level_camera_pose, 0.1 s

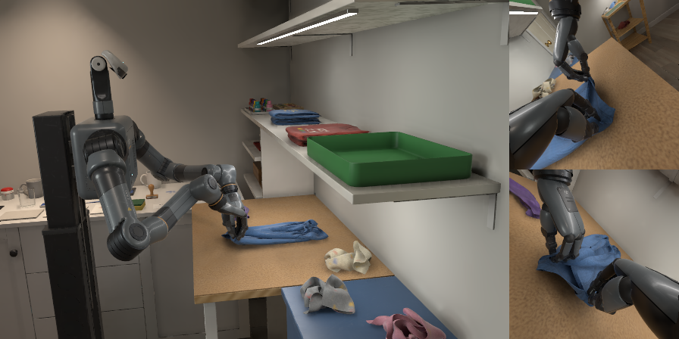R -96 578 1539, -1 100 0, 89 0 45, 0, tips 16 46 122, 24 57 125, 6 58 125, -13 51 121. L -107 607 1681, 1 100 1, -38 0 92, 1, tips 16 -51 121, 25 -66 125, 6 -70 124, -14 -63 121. Base. Camera 1463, -1 22 98, 100 4 0
R476644635499600500589500545000t500500500i500500500m500500500r500500500 L473652670501600501462500592001t500500500i500500500m500500500r500500500 B500500500

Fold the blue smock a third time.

Rt505526486i499483492m500488494 L473648670501600501462499592000t505477487i498519494m500505499
